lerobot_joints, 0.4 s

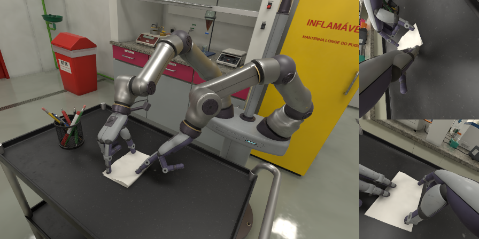R joints 1 46 75 -10 23 5, 690 -244 863, -2 25 -97, 100 2 -2, 62, tips 21 -5 137, 28 111 138, 6 36 99, -11 31 88. L joints -32 60 67 -29 40 -26, 638 -49 870, 18 40 -90, -41 86 30, 37, tips 61 -114 82, 34 -162 101, 5 -173 107, -10 -25 88. Camera 1031 157 1340, -75 -42 -51, -54 83 11
{"right_j1.pos": 0.5, "right_j2.pos": 46.4, "right_j3.pos": 75.4, "right_j4.pos": -9.8, "right_j5.pos": 22.7, "right_j6.pos": 4.5, "right_grip.pos": 59, "right_thumb_x.pos": 20.8, "right_thumb_y.pos": -5.1, "right_thumb_z.pos": 137.2, "right_index_x.pos": 28.0, "right_index_y.pos": 111.0, "right_index_z.pos": 138.1, "right_middle_x.pos": 5.5, "right_middle_y.pos": 36.3, "right_middle_z.pos": 98.6, "right_ring_x.pos": -10.9, "right_ring_y.pos": 30.5, "right_ring_z.pos": 87.9, "left_j1.pos": -31.6, "left_j2.pos": 60.4, "left_j3.pos": 66.8, "left_j4.pos": -29.2, "left_j5.pos": 39.9, "left_j6.pos": -25.7, "left_grip.pos": 35, "left_thumb_x.pos": 61.2, "left_thumb_y.pos": -114.4, "left_thumb_z.pos": 81.7, "left_index_x.pos": 33.9, "left_index_y.pos": -162.0, "left_index_z.pos": 101.3, "left_middle_x.pos": 5.5, "left_middle_y.pos": -173.1, "left_middle_z.pos": 106.6, "left_ring_x.pos": -10.4, "left_ring_y.pos": -24.9, "left_ring_z.pos": 88.2}

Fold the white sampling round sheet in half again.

{"right_j1.pos": 0.7, "right_j2.pos": 46.7, "right_j3.pos": 75.9, "right_j4.pos": -10.3, "right_j5.pos": 22.0, "right_j6.pos": 4.9, "right_grip.pos": 59, "right_thumb_x.pos": 19.0, "right_thumb_y.pos": -4.5, "right_thumb_z.pos": 137.3, "right_index_x.pos": 28.2, "right_index_y.pos": 111.4, "right_index_z.pos": 137.6, "right_middle_x.pos": 5.5, "right_middle_y.pos": 36.2, "right_middle_z.pos": 98.3, "right_ring_x.pos": -10.9, "right_ring_y.pos": 30.6, "right_ring_z.pos": 88.0, "left_j1.pos": -32.2, "left_j2.pos": 62.3, "left_j3.pos": 59.3, "left_j4.pos": -27.5, "left_j5.pos": 46.9, "left_j6.pos": -28.4, "left_grip.pos": 32, "left_thumb_x.pos": 62.2, "left_thumb_y.pos": -114.7, "left_thumb_z.pos": 81.1, "left_index_x.pos": 33.4, "left_index_y.pos": -160.2, "left_index_z.pos": 104.5, "left_middle_x.pos": 5.5, "left_middle_y.pos": -170.4, "left_middle_z.pos": 110.3, "left_ring_x.pos": -10.2, "left_ring_y.pos": -24.9, "left_ring_z.pos": 88.1}
